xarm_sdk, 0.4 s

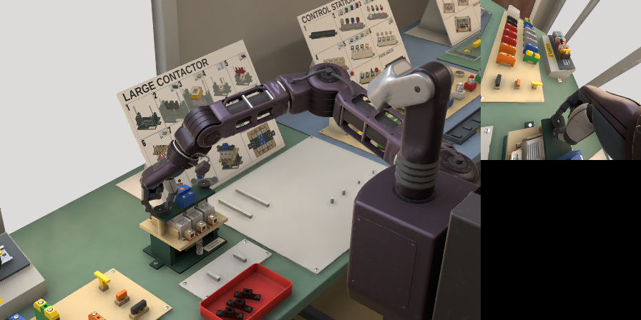R 538 116 129, -1 0 -100, 68 73 -1, 9, tips 5 24 104, 15 54 105, 6 37 57, -8 34 51, -17 33 46. Base. Camera -394 896 979, 58 -63 -52, -74 -67 -1
arm.set_servo_cartesian([538.4, 116.4, 129.4, -179.7, -0.4, 137.3])
arm.set_gripper_position(92)
arm.move_thumb(4.9, 24.1, 103.5)
arm.move_index(14.7, 53.8, 105.3)
arm.move_middle(5.6, 37.2, 57.0)
arm.move_ring(-7.9, 33.6, 51.0)
arm.move_little(-17.1, 32.9, 46.4)
base.move(0.0, 0.0, 0.0)

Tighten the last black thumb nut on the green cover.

arm.set_servo_cartesian([539.8, 114.1, 129.8, -180.1, 0.0, 123.1])
arm.set_gripper_position(0)
arm.move_thumb(20.8, 51.6, 91.5)
arm.move_index(18.0, 26.9, 92.3)
arm.move_middle(5.6, 37.1, 55.4)
arm.move_ring(-7.9, 33.6, 48.7)
arm.move_little(-17.1, 32.9, 44.1)
base.move(0.1, -0.1, -0.1)
